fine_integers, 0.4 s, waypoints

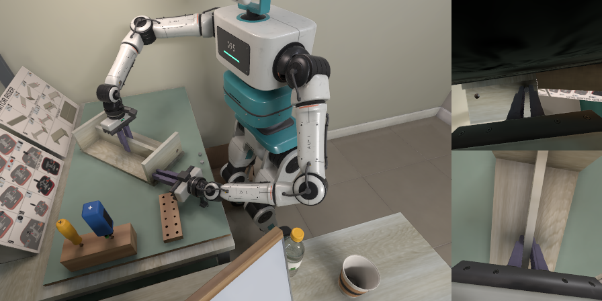R 541 -205 810, 0 0 -100, 85 53 1, 16. L 485 15 817, 53 -83 -18, 84 54 0, 12. Base. Camera 541 703 1534, -33 -65 -69, -88 48 -4
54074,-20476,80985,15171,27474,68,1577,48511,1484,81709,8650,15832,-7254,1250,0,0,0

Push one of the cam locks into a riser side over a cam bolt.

53938,-20397,80777,15146,27520,48,0,48463,1374,81710,8660,15831,-7303,2450,-16,-3,-1
